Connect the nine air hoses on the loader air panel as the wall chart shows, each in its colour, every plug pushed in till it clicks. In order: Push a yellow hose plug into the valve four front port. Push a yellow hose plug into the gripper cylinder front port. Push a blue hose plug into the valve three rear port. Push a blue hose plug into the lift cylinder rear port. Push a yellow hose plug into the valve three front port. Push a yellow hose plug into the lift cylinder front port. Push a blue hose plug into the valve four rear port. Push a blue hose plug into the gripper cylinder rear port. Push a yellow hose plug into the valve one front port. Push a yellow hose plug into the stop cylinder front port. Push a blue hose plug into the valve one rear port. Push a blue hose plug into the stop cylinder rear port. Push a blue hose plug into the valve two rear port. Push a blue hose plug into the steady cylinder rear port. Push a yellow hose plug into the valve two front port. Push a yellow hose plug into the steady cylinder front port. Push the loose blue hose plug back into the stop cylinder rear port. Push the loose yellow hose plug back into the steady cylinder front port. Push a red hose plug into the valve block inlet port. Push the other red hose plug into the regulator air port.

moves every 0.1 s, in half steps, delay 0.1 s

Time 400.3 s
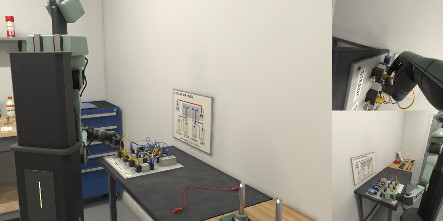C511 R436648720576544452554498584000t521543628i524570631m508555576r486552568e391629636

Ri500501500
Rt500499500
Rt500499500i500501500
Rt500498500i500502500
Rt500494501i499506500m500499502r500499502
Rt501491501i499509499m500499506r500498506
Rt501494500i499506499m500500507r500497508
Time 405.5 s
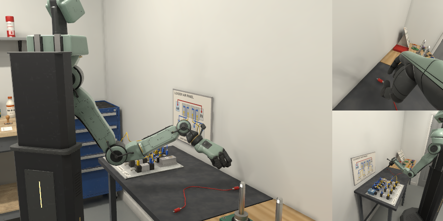C511 R574641608545588517551490415012t522534629i523579630m508553589r487549579e447618615

R547572465518516504500
R528568479511510503500
R512560492
R503546501500502500500
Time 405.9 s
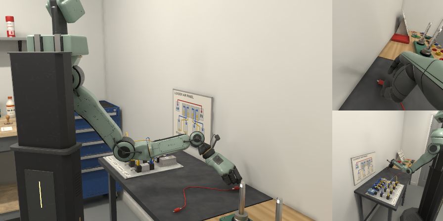C511 R581655603543587522544500410012t522534629i523579630m508553590r487549579e454614612

R499530503
hold
R498504501
hold
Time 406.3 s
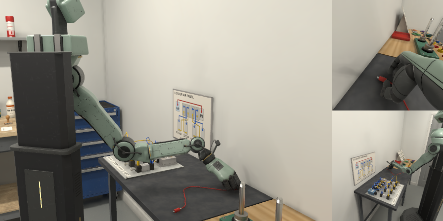C511 R581659603544587521544500410012t522534629i523579630m508553590r487549579e454614612

hold
R507512505500502500500
R513524509500504500500t500502500i500498500
R513526509t500501499
R507524505500502500500t501505498i501495498m500500497r500500498
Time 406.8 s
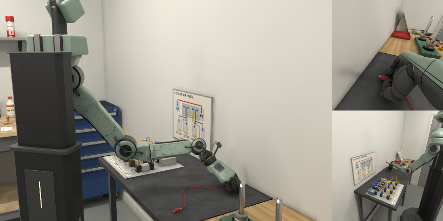C511 R583663604544587521542500409011t522535629i523578631m508553589r487549579e455613613

R503512501t500502500i500498500m499500500r500500501
Rt500503501i501496500r500500501
Ri500497501m500500502
Rt499502501i500496501
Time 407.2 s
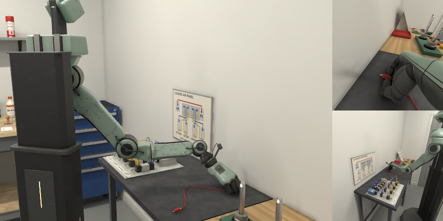C511 R584664605544587520542500409005t523538628i524573630m508552589r487548580e457612614

Rt499502501i500496501
Rt499502500i500495500
Rt499503500i500495500
Rt500501499i501497498
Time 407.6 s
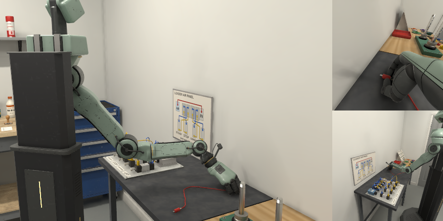C511 R584664605545587520542500409002t523540629i524569631m508552590r487549580e457612614

Rt500507497i501493496m500500497r500500497
Rt501512494i503489493m500499496r500500496
Rt501514494i503488493
R497502499t501514494i502487493m500500496r500500496
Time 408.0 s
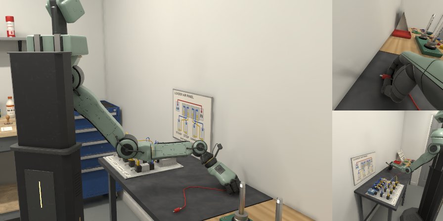C511 R584665605544587520542500409000t523541627i526568630m508552586r487549576e457612614

R497492499m500500496
R498474496497500499500m500500496r500500497
R492440493494498492500t501510496i502491496m500500496r500501497
R480412488489496488500t501505498i501495498m500500496r500501497
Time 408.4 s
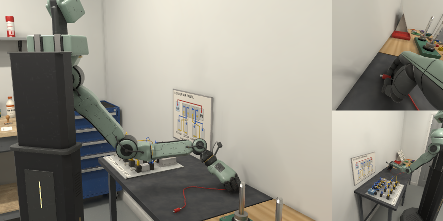C511 R583658604546587518542497409000t522541628i525568630m508552581r487549573e454613614

R469398480484496486500t501506497i501494497m500500496r500501497
R466392473481496485500t501508497i501492496m500501497r500501497
R462388470478498484500t502510496i502490495m500501498r500501497
R455376465476500483500t502512495i502489494m500502498r500501498
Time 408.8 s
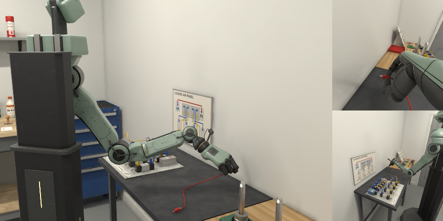C511 R576634598556583508543479412000t522541628i525568630m508553577r486550569e445619613

R445366458473500482500t502514494i502487493r500501499
R433366449471504483500t502514493
R424372442470508486500t502515493i503486493
R416380437472512489500
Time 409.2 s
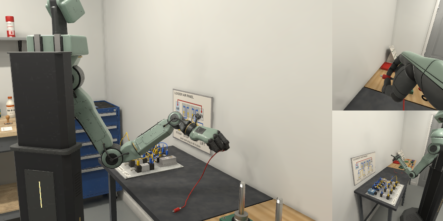C511 R562604586566575489537456418000t522541628i525568630m508554576r486551568e438623612

R411388431473516491500
R408392430476518492500
R408398430477520494500
R408404430479522497500
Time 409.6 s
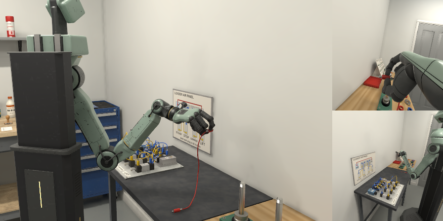C511 R542579570567567468524439424000t522541629i529567631m508554576r486551568e435625609

R415412434479524499500t504516491i498487492
R429418444480524501500
R445420458482522505500
R465416475485518505500
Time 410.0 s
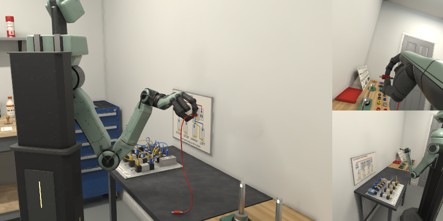C511 R526560557560561448512429431000t522541629i529567631m508554576r486551568e440622608

R482414487487516505500
R495420494489512505500t505515492
R499432498493510504500t505514493i498489494r500501499
R500452500495508503500t504510495i496493496
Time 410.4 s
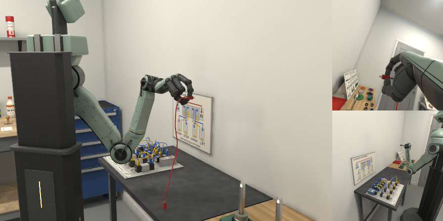C511 R523543555552559438509424435000t523541629i529567631m508554576r486552568e454613608

R499470503496504502500t503508496i497494497
R498488501498502501500i498494497
Ri501494497
hold
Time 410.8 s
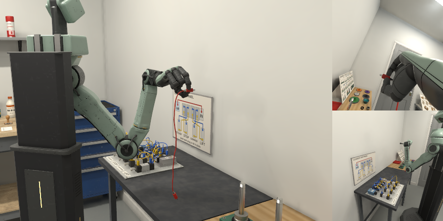C511 R523539555551558436508423436001t525541629i524568631m508554576r486552567e458611609

R500500500
hold
hold
hold
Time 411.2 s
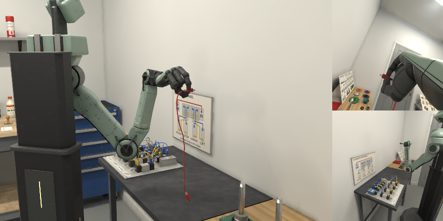C511 R523539555551558436508423436001t525541629i525568631m508554576r486552567e458611609

hold
hold
hold
hold
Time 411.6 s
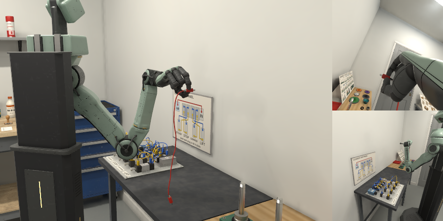C511 R523539555551558436508423436001t525541629i525568631m508554576r486552567e458611609

hold
hold
hold
hold
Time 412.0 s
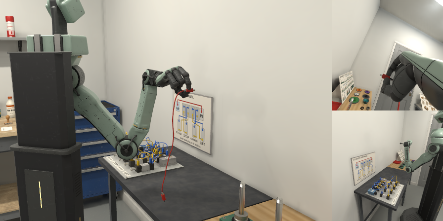C511 R523539555551558436508423436001t525541629i525568631m508554576r486552567e458611609

hold
hold
hold
R507500505500498500500
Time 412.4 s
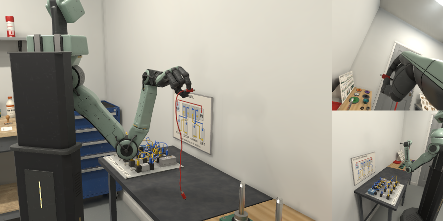C511 R523539555551558436508423436001t525541629i525568631m508554576r486552567e458611609

R513500512502496499500
R513500520502494499500
R510498529500492500500
R504498538500490500500
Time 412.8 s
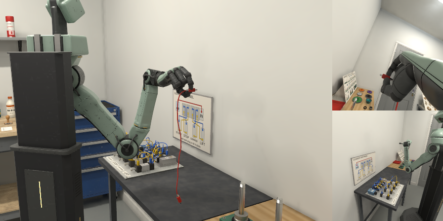C511 R526539559553558439511424436001t525541629i525568631m508554576r486552567e458611611

R498500548500486500500
R498500562500482500500
R500500574500480500500
R508500590500478500500t500508496
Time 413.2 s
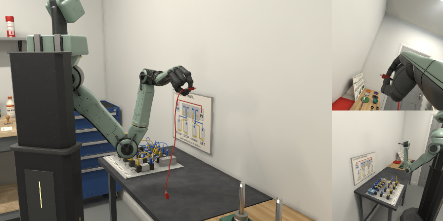C511 R526539573561558446519424438001t525541629i525568631m508554576r486552567e456612617

R517498604500474500500t500510495i501492496
R532500616501472502500t501511495i502490495
R546500625501468502500t501513494i502489494
R555500634500464500500t501514493i502488493
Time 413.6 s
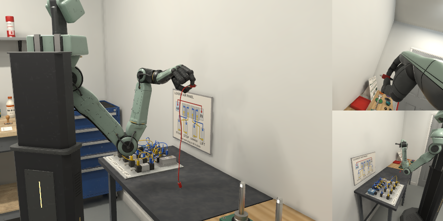C511 R533539599570559460532424444000t524541629i525567631m508554576r486552567e454612628

R557500639502464499500t502515492i502487492
R555500638502462499500
R547498636500460500500
R533498631502460499500
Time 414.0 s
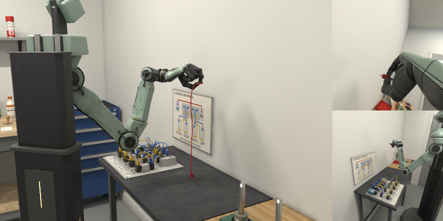C511 R545539631579559481546424455000t524542628i524567631m508554576r486552567e454609637

R522500630502460499500
R510500630502460499500
R501500630502460499500
R497500630501460497500
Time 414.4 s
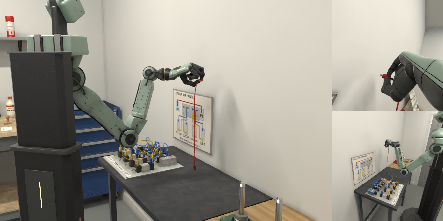C511 R548539662581559505557424470000t524542628i525567631m508554576r486552567e452608644

R494502629502460499500
R487502628500460500500
R480502627500460500500
R471504625502460499500
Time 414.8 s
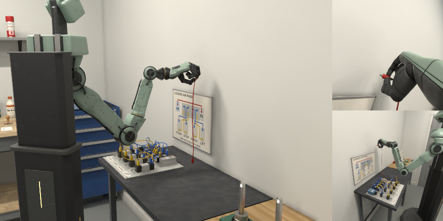C511 R546540688577559525563424486000t524542628i525567631m508554576r486552567e451607649

R467502620502462499500
R462502611502464499500
R458502602502464499500
R455502592502468499500
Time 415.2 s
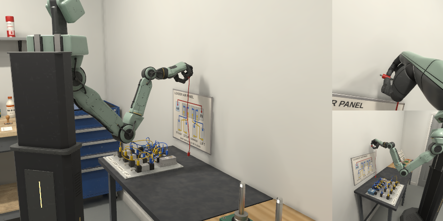C511 R536541718566558548564423505000t524542628i525567631m508554576r486552567e447605655

R457504583503472501500
R457504574501474502500
R460502563500478500500
R468502552502480499500
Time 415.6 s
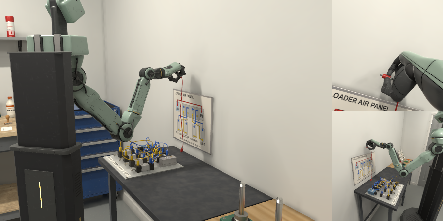C511 R527541734557559558563424516000t524542628i525567631m508554576r486552567e445605659

R474502545502484499500
R478502536500488500500
R482500527500490500500t501511495i502490495
R489500517500492500500t501507497i501494497
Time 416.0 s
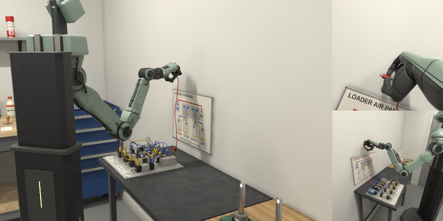C511 R521542744550558564560423523000t524542628i525567631m508554576r486552567e444604661

R494500510
R497500504501498502500
hold
hold
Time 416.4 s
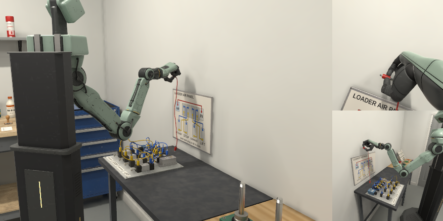C511 R520542746548558566560424524001t524541629i524568631m508554576r486552567e444604662

R500498500
hold
hold
hold
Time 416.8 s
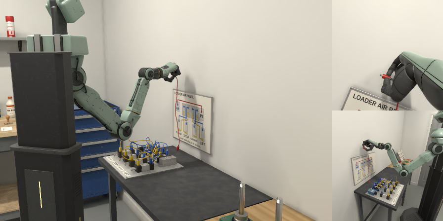C511 R520542746548558566560424524001t524541629i524568631m508554576r486552567e444604662

hold
hold
hold
hold
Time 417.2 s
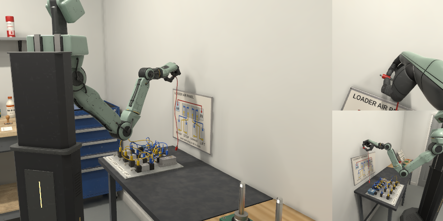C511 R520542746548558566560424524001t524541629i524568631m508554576r486552567e444604662

hold
hold
hold
hold
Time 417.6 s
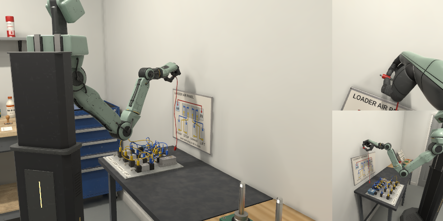C511 R520542746548558566560424524001t524541629i524568631m508554576r486552567e444604662

R500504496
R501508493
R502514486
R504520478
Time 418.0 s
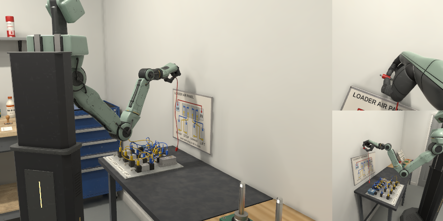C511 R520544744548558566560424524001t524541629i524568631m508554576r486552567e443605660

R512528467
R518532457
R526536444
R533536432499498498500
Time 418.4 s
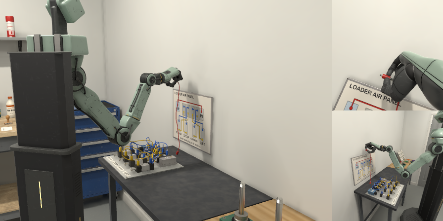C511 R524551734548558566560424524001t524541629i524568631m508554576r486552567e442611652

R543538413
R551538398
R556540386498500501500t500508496i501493496
R559542378t500509496i501491496
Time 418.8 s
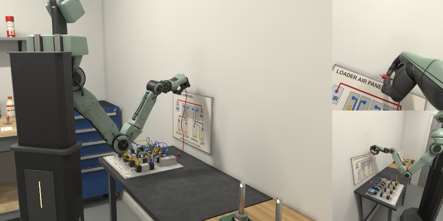C511 R535560712548559565559423525001t524541629i524568631m508554576r486552567e444616637

R559546378492500497500t501511495i502490495
R556552381484500495500t501512494i502489494
R555564387471500492500t502514493i503487493
R554574390458496488500t502515492i503486492
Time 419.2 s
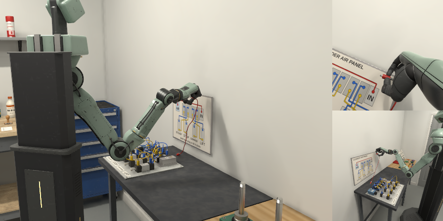C511 R548572685550564558556425535000t523542629i525568631m508554576r486552567e445619622

R547582398450490485500
R540586406445484485500
R529590416448478486500
R518592426451472487500
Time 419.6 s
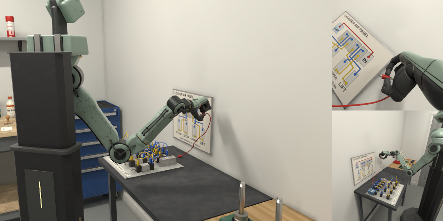C511 R556592663553576537541439568000t523541629i529567631m508554576r486552567e449617613

R499588449456466484500
R478580475460458480500
R452566507466450473500
R427550537471442465500
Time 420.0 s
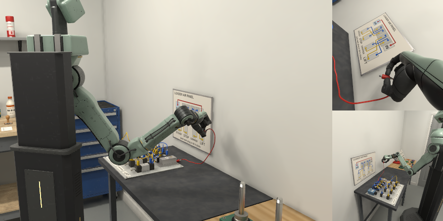C511 R552610656556577531506459591000t523541629i529567631m508554576r486552567e447618610

R410540557475436459500
R400534569480432456500
R402534572487430457500
R408536574493426459500t504516491
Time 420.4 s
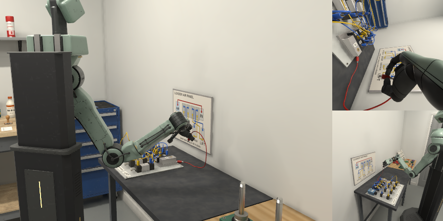C511 R531618671560562550449482584000t523541629i529567631m508554576r486552567e439623613

R418540573500428464500
R428544570506432468500
R441548559510442475500
R458552541510458484500
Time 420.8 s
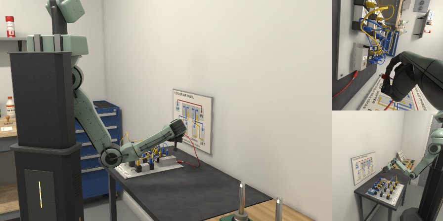C511 R514627687542546578413498549000t524541629i529568632m508554576r486552567e438623616

R475554526507476492500
R488554513502490499500
R496546502498496501500t503514493
R499530498t503515492
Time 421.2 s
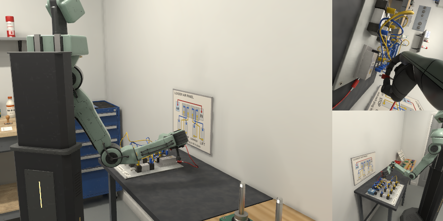C511 R511638691534542584407500538000t524541629i529568632m508554576r486552567e437623617

R500518500
Rt502510495i497491494
Rt501507497i497493496
hold
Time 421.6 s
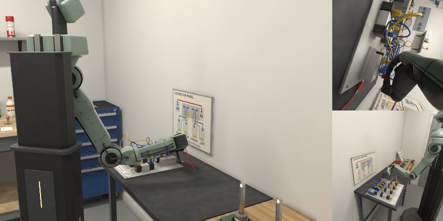C511 R511641691534543584407500538000t525541629i525567631m508554576r486552567e437623617

Rt501507497i501494497
hold
R501504497501502502500
R501510497
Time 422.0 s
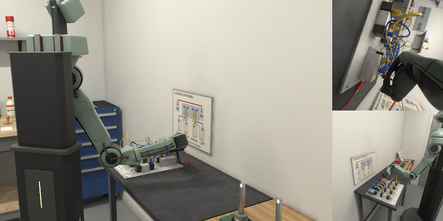C511 R511641691534543584408500538001t525541629i524568631m508554576r486552567e437623617

R501516497504500503500
R501518497
R499516498
R500512500
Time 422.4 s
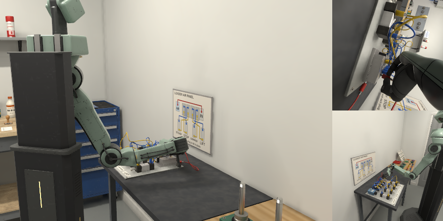C511 R511644690534541584408498538001t525541629i524568631m508554576r486552567e436623617

R498508501
Rt501509496i501493496
Rt502510495i502491495
Rt502512494i502490494
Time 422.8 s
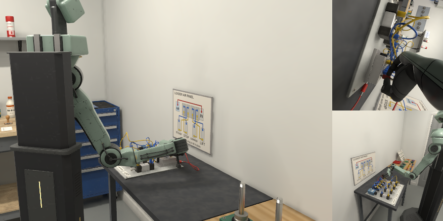C511 R511645690534542584408498538000t524541629i524568631m508554576r486552567e436623617

Rt502514493i503487493r500499501
R500504500t503520489i504482489
R501506502
R503510501t503521488i503480487
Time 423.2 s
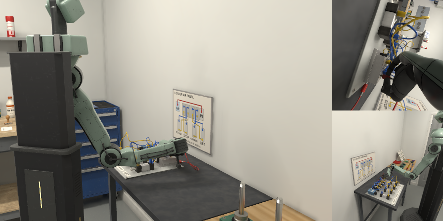C511 R511645690534542584408498538000t523542628i524568631m508554576r486551568e436623617

R503514501i504481488
R501522502
R501526502
R503526501t502520489i504480487
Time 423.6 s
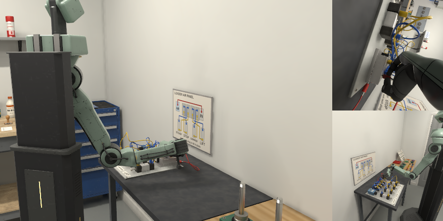C511 R511647690534541584408498538000t523542628i524568631m508554576r486551568e437623617

R504516503
R504508503498502501500
R503502501
R503500501
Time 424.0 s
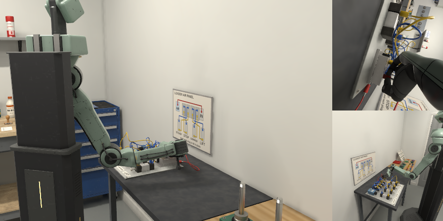C511 R511647690535542584408498539000t523543628i525568631m508554576r486551568e437623617

hold
hold
R500500500500500500500
hold
hold
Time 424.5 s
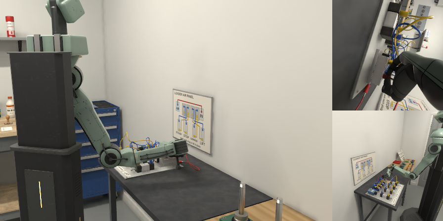C511 R511647690535542584408498539000t523542628i525568631m508554576r486551568e436624617

hold
R500500500
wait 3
Rt502515492i503484491
Rt501505497i501494497
Rt500499500i501500500
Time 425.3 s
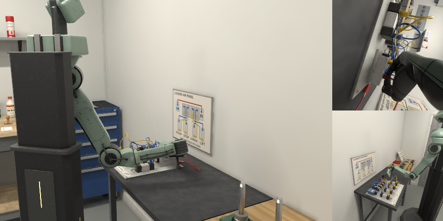C511 R511647690535542584408498539000t523542629i524568631m508554576r486551568e436624617

Ri501501500
Rt500499500i500501500
Rt500499500i500501500
Rt500497500i500503500
Rt500493500i499508499m500499504r500499503
Rt500491500i498511499m500498508r500498507
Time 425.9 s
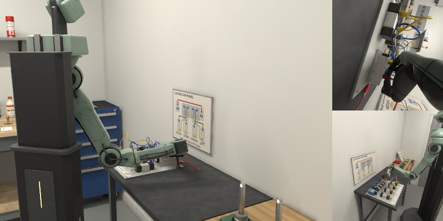C511 R511647690535542584408498539005t523539629i525571632m508554576r486551568e436624617

Rt500495500i499507499m500498509r500497508
Rt499499500i499502500m500499508r500498508
Rm500500506
Rt500501500r500500503
